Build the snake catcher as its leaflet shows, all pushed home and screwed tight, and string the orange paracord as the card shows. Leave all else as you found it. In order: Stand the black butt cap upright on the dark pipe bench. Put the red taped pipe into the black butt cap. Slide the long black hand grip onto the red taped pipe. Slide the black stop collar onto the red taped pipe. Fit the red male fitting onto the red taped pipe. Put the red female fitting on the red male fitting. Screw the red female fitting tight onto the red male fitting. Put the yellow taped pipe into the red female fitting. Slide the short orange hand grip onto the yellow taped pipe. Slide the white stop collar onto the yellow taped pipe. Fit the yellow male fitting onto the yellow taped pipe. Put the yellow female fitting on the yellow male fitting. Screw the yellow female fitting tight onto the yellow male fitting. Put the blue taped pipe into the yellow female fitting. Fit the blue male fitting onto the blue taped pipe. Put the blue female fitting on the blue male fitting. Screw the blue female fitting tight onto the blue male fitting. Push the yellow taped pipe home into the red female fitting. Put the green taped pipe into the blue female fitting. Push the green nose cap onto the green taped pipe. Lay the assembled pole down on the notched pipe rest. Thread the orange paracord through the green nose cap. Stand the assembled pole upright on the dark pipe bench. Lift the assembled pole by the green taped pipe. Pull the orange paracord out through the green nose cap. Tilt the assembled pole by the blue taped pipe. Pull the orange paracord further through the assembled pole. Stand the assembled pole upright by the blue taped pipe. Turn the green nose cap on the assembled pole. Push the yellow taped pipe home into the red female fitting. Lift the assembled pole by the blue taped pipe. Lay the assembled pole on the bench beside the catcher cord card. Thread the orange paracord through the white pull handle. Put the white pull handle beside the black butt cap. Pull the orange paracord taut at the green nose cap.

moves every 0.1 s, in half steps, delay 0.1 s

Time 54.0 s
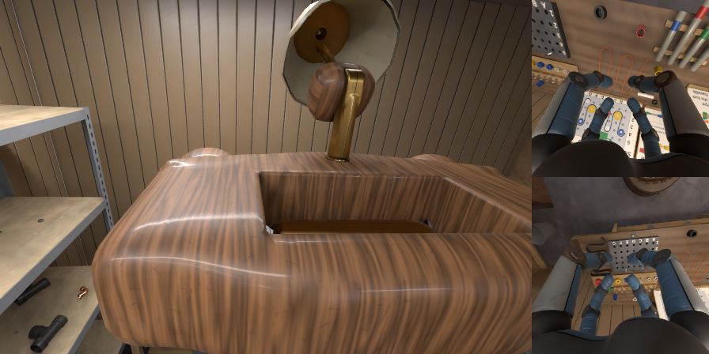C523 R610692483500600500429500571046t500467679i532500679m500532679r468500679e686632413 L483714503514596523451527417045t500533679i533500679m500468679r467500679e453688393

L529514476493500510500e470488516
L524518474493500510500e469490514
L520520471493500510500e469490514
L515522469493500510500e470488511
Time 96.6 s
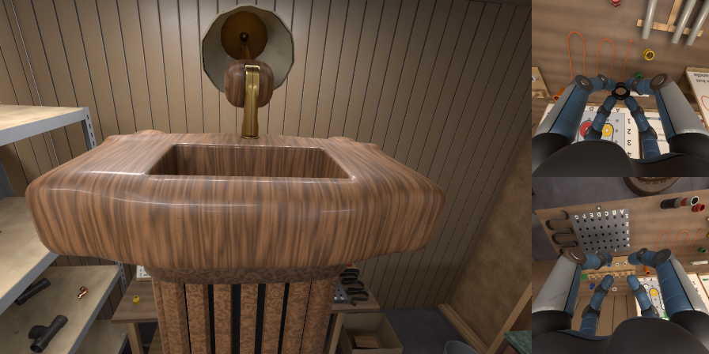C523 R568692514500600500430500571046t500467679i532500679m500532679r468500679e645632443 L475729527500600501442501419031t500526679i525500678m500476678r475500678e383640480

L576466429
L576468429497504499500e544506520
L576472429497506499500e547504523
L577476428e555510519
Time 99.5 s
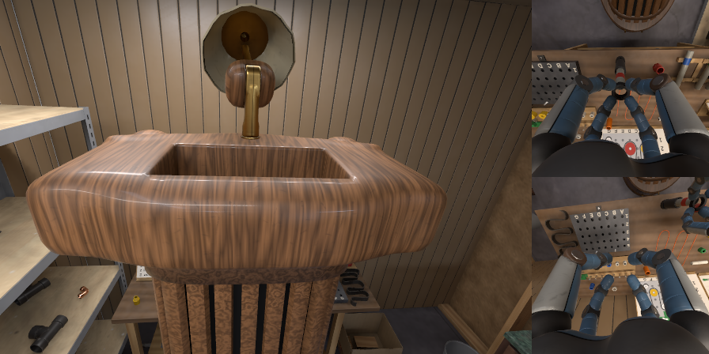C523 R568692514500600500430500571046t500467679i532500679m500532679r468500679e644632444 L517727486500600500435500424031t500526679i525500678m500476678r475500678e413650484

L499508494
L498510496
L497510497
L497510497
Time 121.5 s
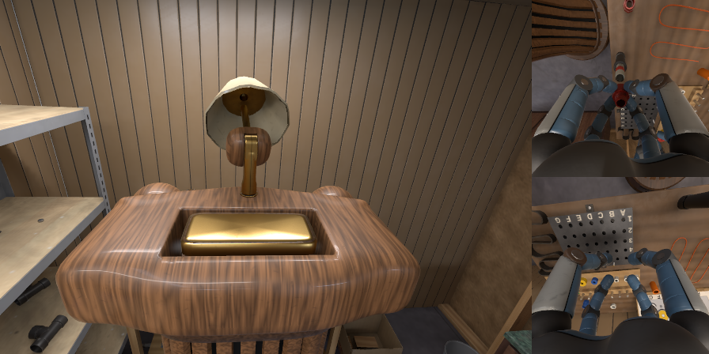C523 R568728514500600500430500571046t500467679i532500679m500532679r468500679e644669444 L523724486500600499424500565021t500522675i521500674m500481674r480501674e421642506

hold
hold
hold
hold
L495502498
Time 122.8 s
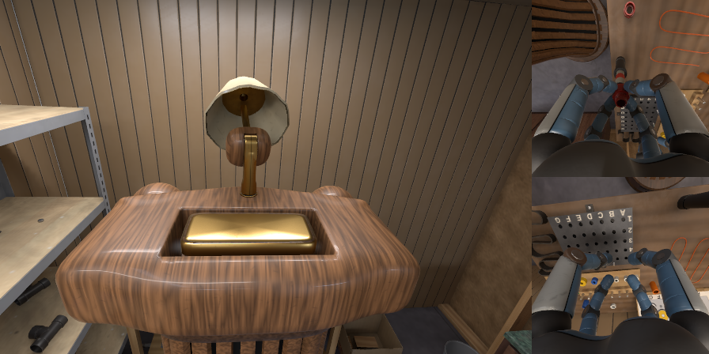C523 R568728514500600500430500571046t500467679i532500679m500532679r468500679e644669444 L519726485500600499424500565021t500522675i521500674m500481674r480501674e417644505

L499510498
L499510498
L498510496
L497512497
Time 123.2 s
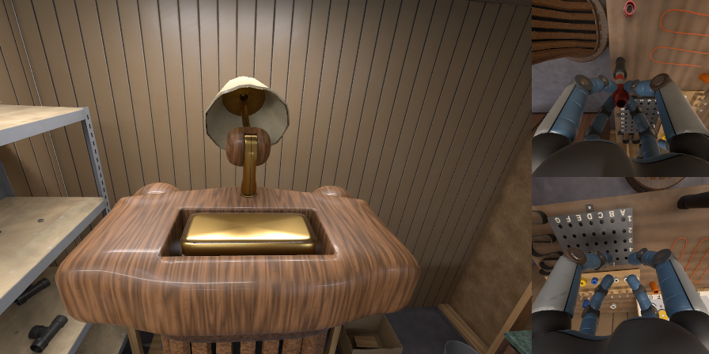C523 R568728514500600500430500571046t500467679i532500679m500532679r468500679e644669444 L519728486500600499424500565021t500522675i521500674m500481674r480501674e418645505

L497516497
L497520497
L498524496t500480488i471500481m501528480r530499479
L498528496
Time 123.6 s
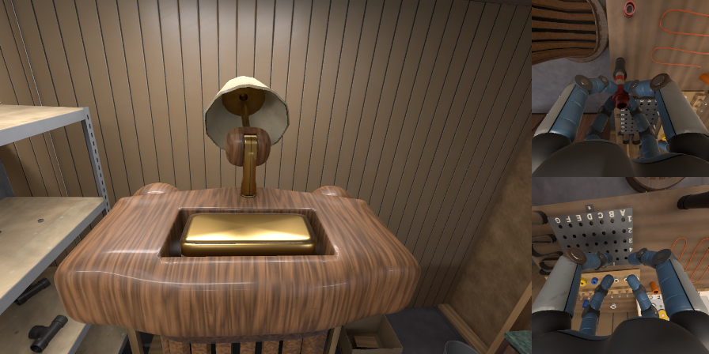C523 R568728514500600500430500571046t500467679i532500679m500532679r468500679e644669444 L519729485500600499424500565021t500521674i519500672m499481674r479500675e418646505

L497530497
L497498499
hold
hold
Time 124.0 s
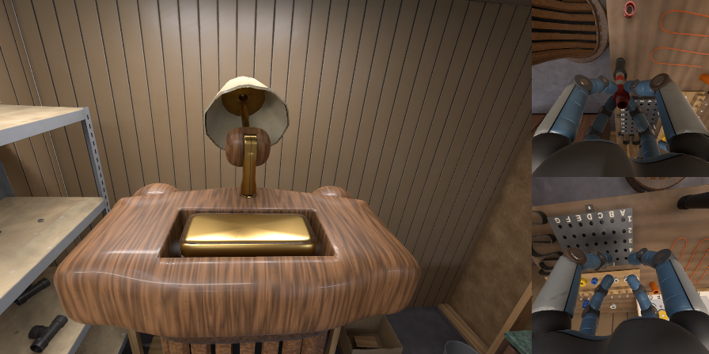C523 R568728514500600500430500571046t500467679i532500679m500532679r468500679e644669444 L519729486499600499424500565021t500522675i520500673m499481673r479499675e418646505

hold
hold
hold
L496498495
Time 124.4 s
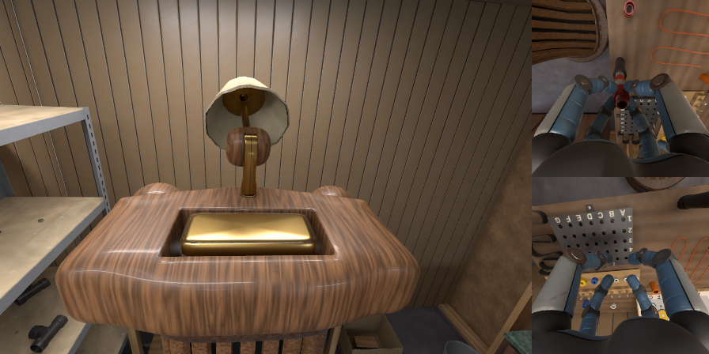C523 R568728514500600500430500571046t500467679i532500679m500532679r468500679e644669444 L519729486500600499424500565021t500522675i520500673m499481673r479499675e418646505

L496492495t500479487i470499481m500527482r530501480
L498484495
L499478494
L509482496i470500479
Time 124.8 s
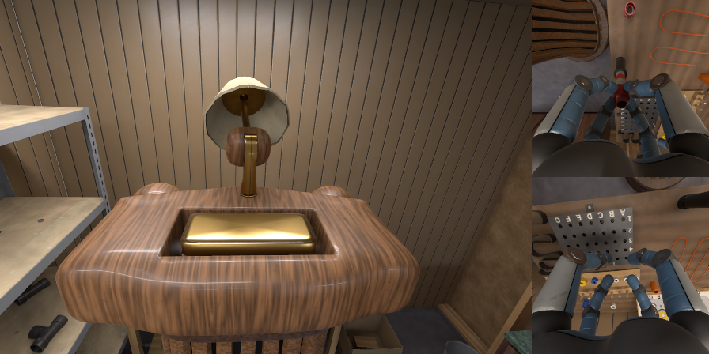C523 R568728514500600500430500571046t500467679i532500679m500532679r468500679e644669444 L519727485500600499424500565021t500522675i520500674m499481673r479500675e417645505

L519490498
L520494500
L513498499
L504498500
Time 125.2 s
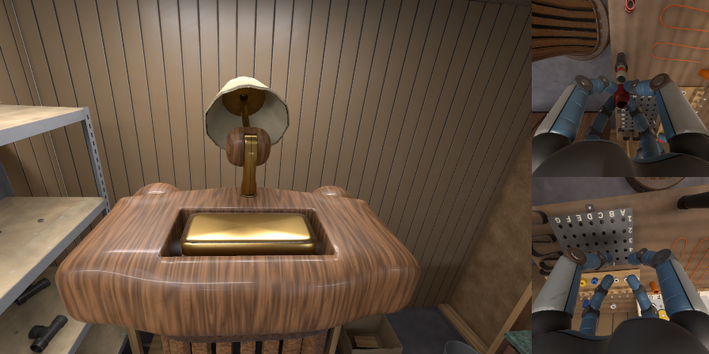C523 R568728514500600500430500571046t500467679i532500679m500532679r468500679e644669444 L523725485500600499424500565021t500522675i520500674m499481673r479500675e421645506

L499498498
Li469500478r529501481
hold
hold
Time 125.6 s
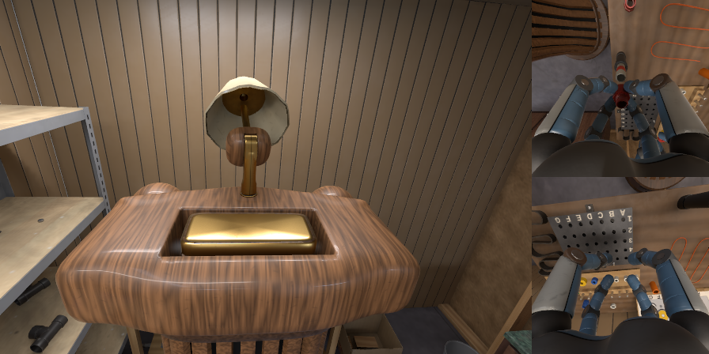C523 R568728514500600500430500571046t500467679i532500679m500532679r468500679e644669444 L523725485500600499424500565021t500522675i520500674m499481673r479500675e421645506

L495502498
L489504496
L487502495
L488502497
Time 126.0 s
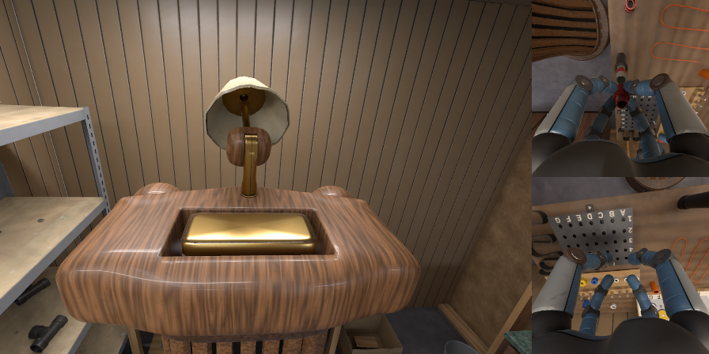C523 R568728514500600500430500571046t500467679i532500679m500532679r468500679e644669444 L522725485500600499424500565021t500522675i520500674m499481673r479500675e420645505

L488504497
L488504497i469500477
L488502497
L489502496e491496500
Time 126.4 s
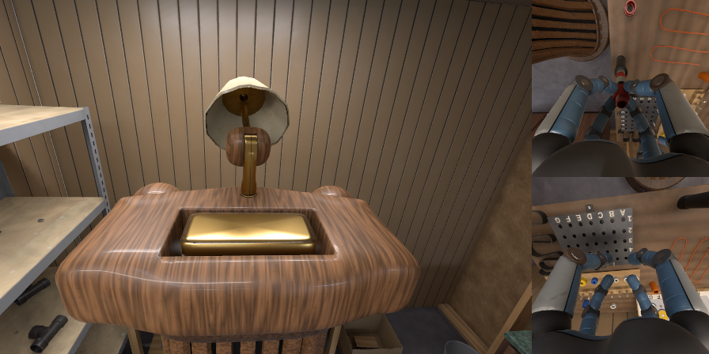C523 R568728514500600500430500571046t500467679i532500679m500532679r468500679e644669444 L519726485500600499424500565021t500522675i520500673m498481673r479500675e418646505

L492506497e496498500
L495508498e497504499
L497510497i469500477r529500482e497506499
L498510496
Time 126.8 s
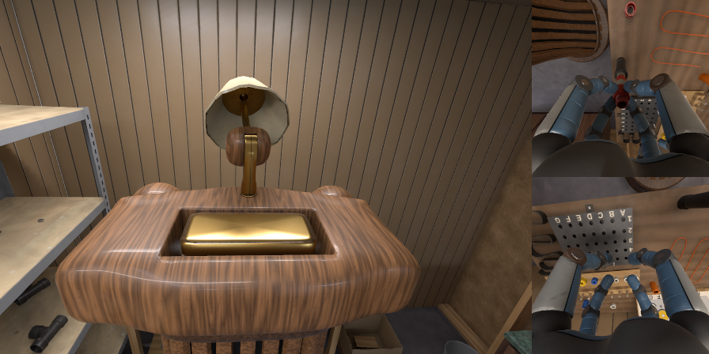C523 R568728514500600500430500571046t500467679i532500679m500532679r468500679e644669444 L518728485500600499424501565021t500522675i519500673m498481673r479500675e417646505

L498510496
L499510498
L499510498
L498510496
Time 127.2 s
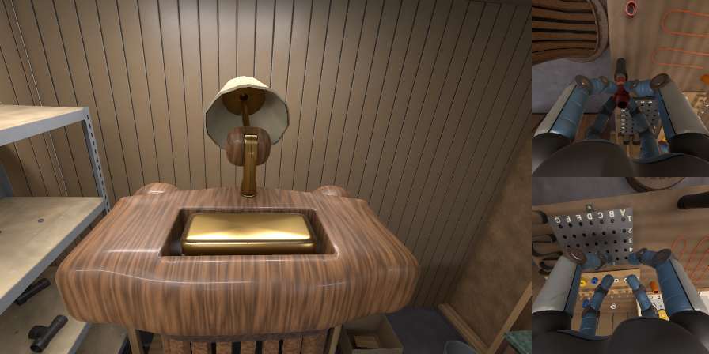C523 R568728514500600500430500571046t500467679i532500679m500532679r468500679e644669444 L519731485500600499424500565021t500522675i519500673m498481673r478500675e417647505

L497510497
L497512497
L498514496
L498514496
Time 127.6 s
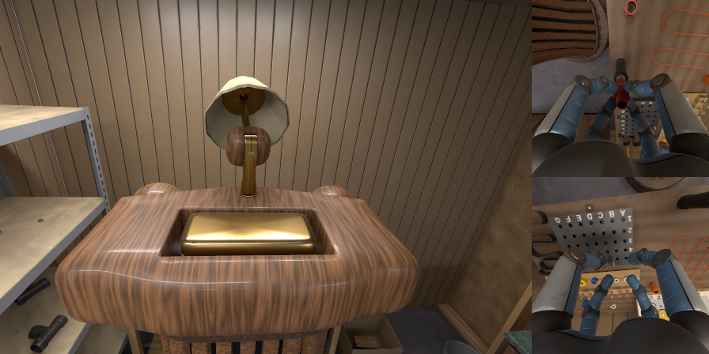C523 R568728514500600500430500571046t500467679i532500679m500532679r468500679e644668444 L518732485500600500424500565021t500522675i519500673m498481673r479500675e417648504

L497516497
L497518497i468500476m501527483r528500482
L497520497i472500482m502528482r531501479
L497524497
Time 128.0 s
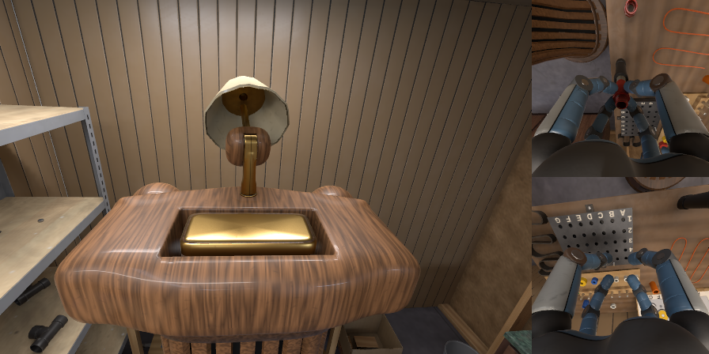C523 R568728514500600500430500571046t500467679i532500679m500532679r468500679e644668444 L519734485500600500424500565021t500522675i519500673m498481673r479499675e417649504

L497528497
L497498499500500500500
hold
L499504498
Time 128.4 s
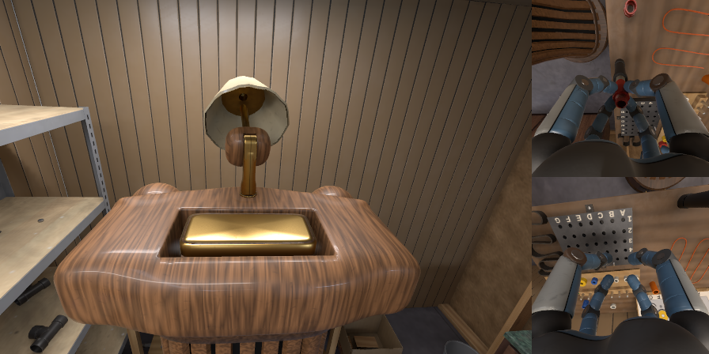C523 R568728514500600500430500571046t500467679i532500679m500532679r468500679e644669444 L519733485501600500424500565021t500522675i520500674m499481673r479499674e417649504

hold
hold
hold
hold
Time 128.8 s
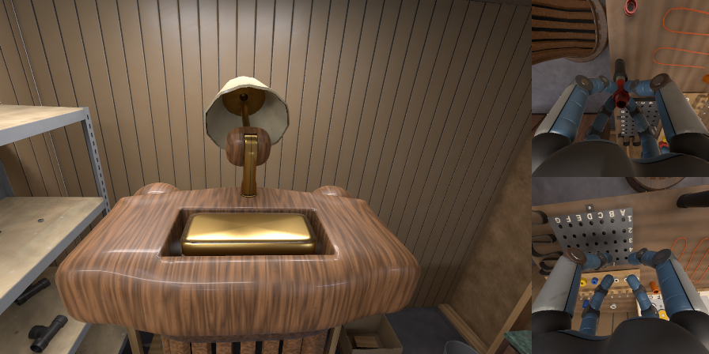C523 R568728514500600500430500571046t500467679i532500679m500532679r468500679e644669444 L519733485501600500424500565021t500522675i520500674m499481674r479499674e417649504

L499498498
hold
Li471500480m501528480
L497500497
hold
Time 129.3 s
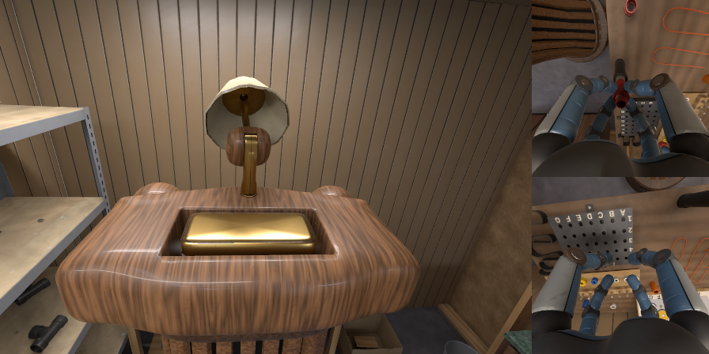C523 R568728514500600500430500571046t500467679i532500679m500532679r468500679e644669444 L519733485500600500424500565021t500522675i520500674m499481674r479499675e417649504

Lt500488493i483500490m500516490r518501490
L497502497t500499499i498500499m500502499r502500499
L497502497498500501500t500501500i501500500m500499500r499500500
Lt500501500i501500500m500499500r499500500
L497502499t500502500i501500500m500499500r499500500
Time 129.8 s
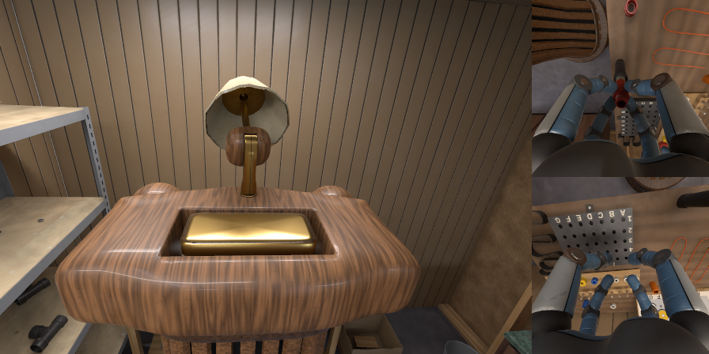C523 R568728514500600500430500571046t500467679i532500679m500532679r468500679e644668444 L519733485500600500424500565024t500524676i522500674m499480674r478499675e417649504

L497502499t500502500i502500500m500498500r498500500
Lt500510501i510500502m500488502r490500501
Lt500511502i515500503m501485503r486500502
Lt500509502i512500503m501487503r488501503
